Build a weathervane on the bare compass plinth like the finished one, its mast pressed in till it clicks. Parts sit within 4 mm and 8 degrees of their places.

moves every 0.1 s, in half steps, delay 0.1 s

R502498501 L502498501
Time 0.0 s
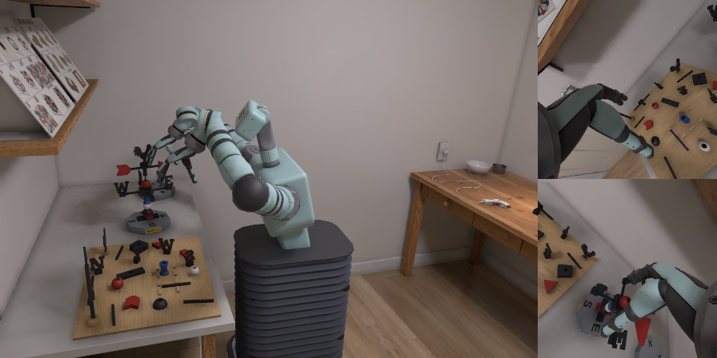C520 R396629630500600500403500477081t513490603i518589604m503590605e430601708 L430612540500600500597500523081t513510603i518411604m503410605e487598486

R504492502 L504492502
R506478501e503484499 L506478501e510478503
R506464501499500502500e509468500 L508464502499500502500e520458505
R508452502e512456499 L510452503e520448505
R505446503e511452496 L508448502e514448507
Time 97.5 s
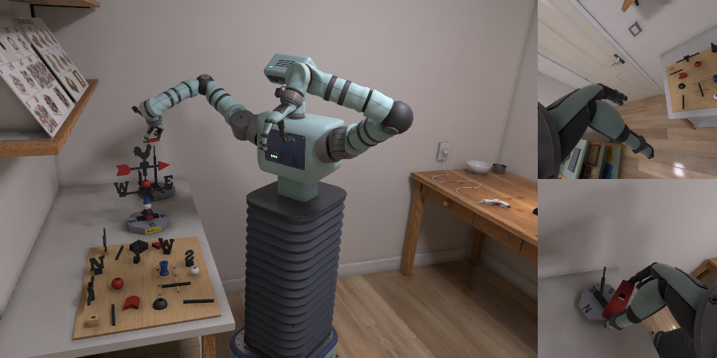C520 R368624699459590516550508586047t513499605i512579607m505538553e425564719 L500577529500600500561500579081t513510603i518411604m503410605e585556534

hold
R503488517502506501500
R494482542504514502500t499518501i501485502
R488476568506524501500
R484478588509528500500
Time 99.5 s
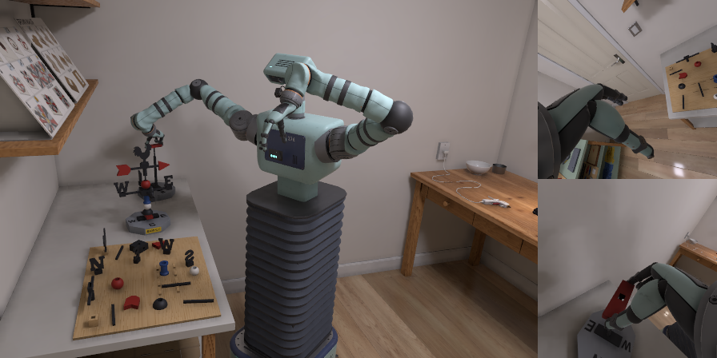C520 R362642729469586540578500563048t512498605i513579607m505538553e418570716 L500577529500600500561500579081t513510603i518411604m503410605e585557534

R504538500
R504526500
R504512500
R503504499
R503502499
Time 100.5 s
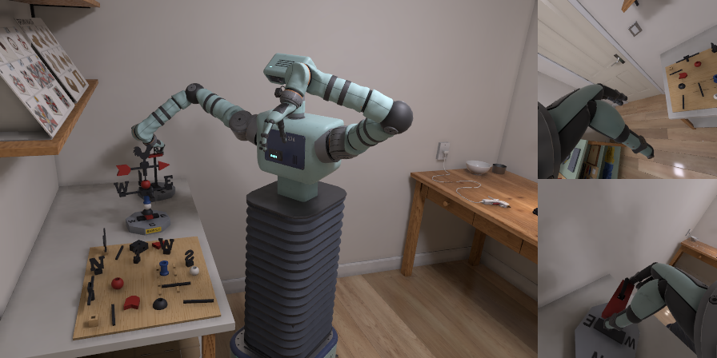C520 R362651729469586539578500563048t513498605i513579607m505538553e415573714 L500577529500600500561500579081t513510603i518411604m503410605e585557534

hold
R503498499
hold
hold
hold
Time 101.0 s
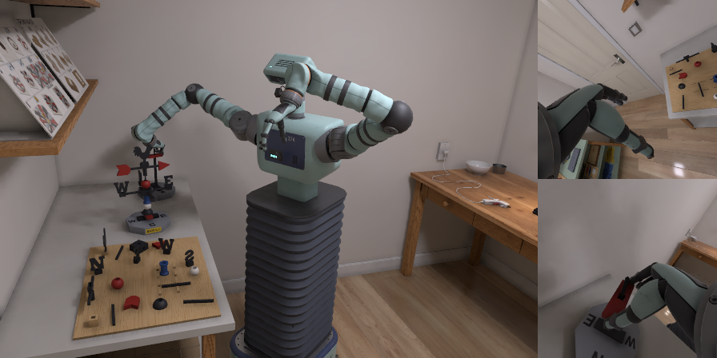C520 R362651729469586539578500563048t513498605i513579607m505538553e415574714 L500577529500600500561500579081t513510603i518411604m503410605e585557534

hold
R504516502
R504536502
R503548499
R503552499500498500500
R502554501
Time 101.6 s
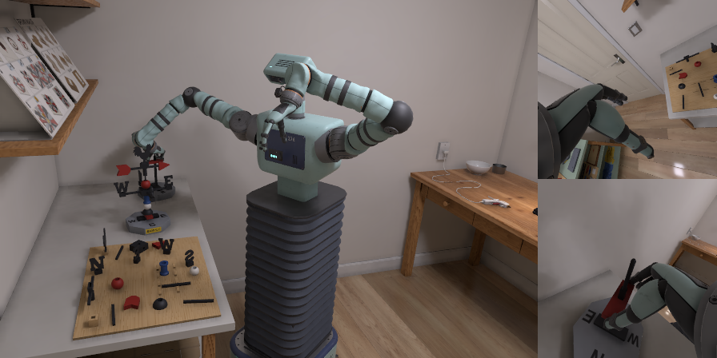C520 R362660729469586539578499563048t513498605i513579607m505538553e413577713 L500577529500600500561500579081t513510603i518411604m503410605e585557534

R504554500
R504552500
R503552499
R502554501
R504554502e484534478
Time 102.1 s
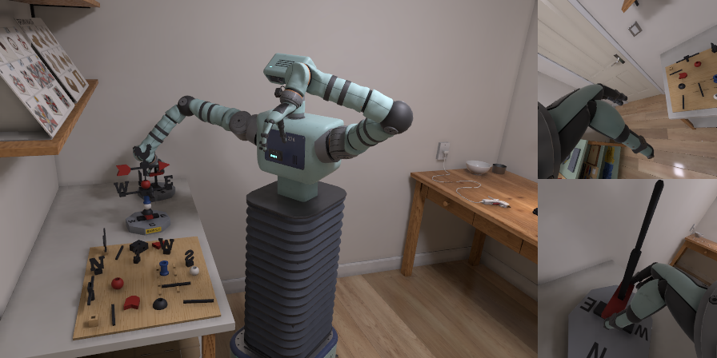C520 R362676729469586539577499563048t513498605i513579607m505538553e408586709 L500577529500600500561500579081t513510603i518411604m503410605e585557534

R504550500498498499500
R503542499
R502530501
R503518499
R503506499
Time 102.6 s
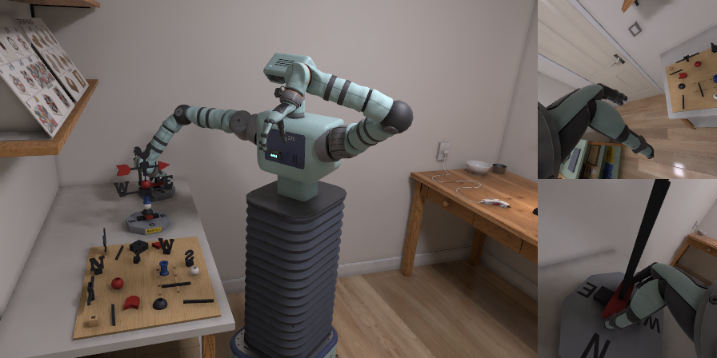C520 R362688729469587539577499564048t513498605i513579607m505538553e404595704 L500577529500600500561500579081t513510603i518411604m503410605e585556534

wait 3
Rt501509501i500493501
Rt499500500i500501500
Rt500499500
Rt500499500i500501500
Rt500498500i500502499
Rt500498500
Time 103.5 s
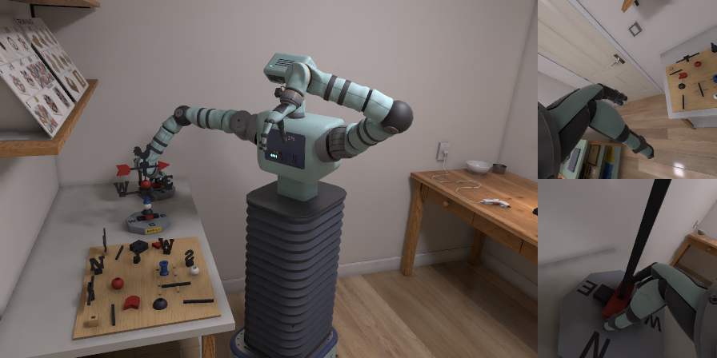C520 R362689729469587538577499564052t513495604i513581606m505538553e404596704 L500577529500600500561500579081t513510603i518411604m503410605e585556534

Rt500497500
hold
Ri500503500
hold
Ri500503499
Rt500498499i500503499m500499504
Ri500504499m500499506
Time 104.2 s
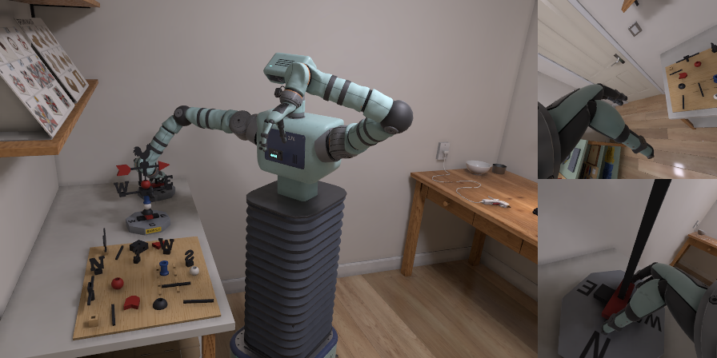C520 R362689729469587538577499564056t513492604i513584605m505537553e404596704 L500577529500600500561500579081t513510603i518411604m503410605e585556534

Ri500504499m500499507
Rt499498500i499504499m500500505
Rm500500504
Ri500501500
hold
R509488496
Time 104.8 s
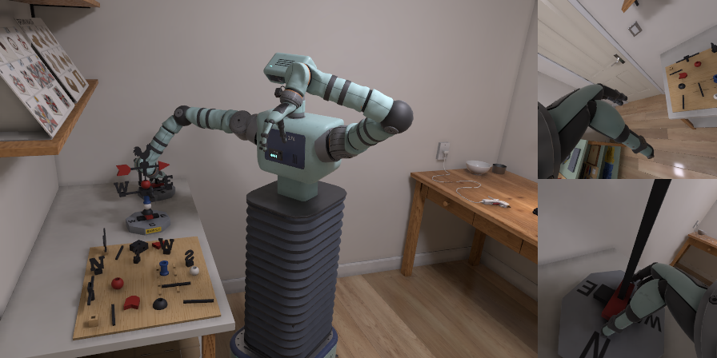C520 R362689729469587538577499564060t513489603i513588604m505536561e404596704 L500577529500600500561500579081t513510603i518411604m503410605e585556534

R516474486i500501500
R525462472
R533456461
R534446455
R526432453
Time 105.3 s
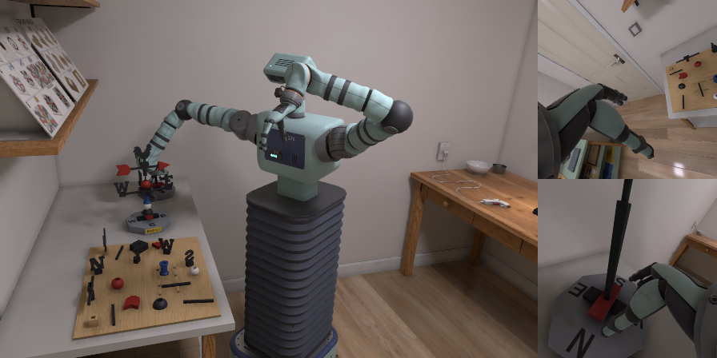C520 R367682723468587538577500564060t512490603i513588604m505536562e406589706 L500577529500600500561500579081t513510603i518411604m503410605e585556534

R519422454
R516416454
R517412453
R518408451
R517404453500496504500
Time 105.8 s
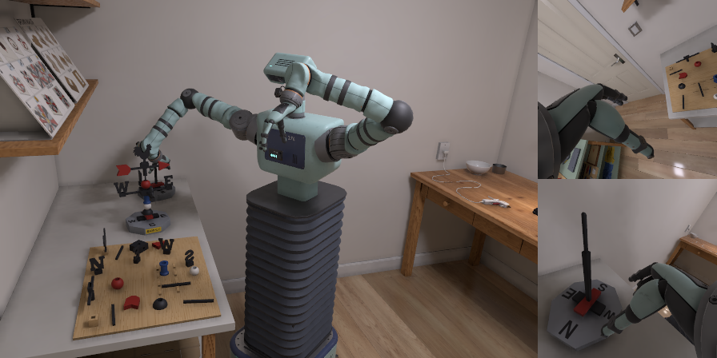C520 R373659709468587538577500564060t512490603i513588604m505536562e412576712 L500577529500600500561500579081t513510603i518411604m503410605e585556534

R517402457497490510500
R517402462495484513500
R515402465495480518500
R514404464494476521500e540478527
R511404461493474523500e538484526
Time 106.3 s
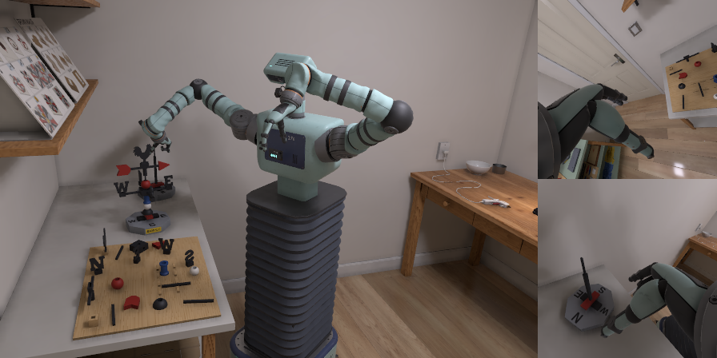C520 R376636698455584531568510573060t512490603i513588604m505536562e420568717 L500577529500600500561500579081t513510603i518411604m503410605e585556534

R506410458494474521500e527488518
R499418453495474520500
R493442452495478515500
R485472459497484510500
R485492472499490506500
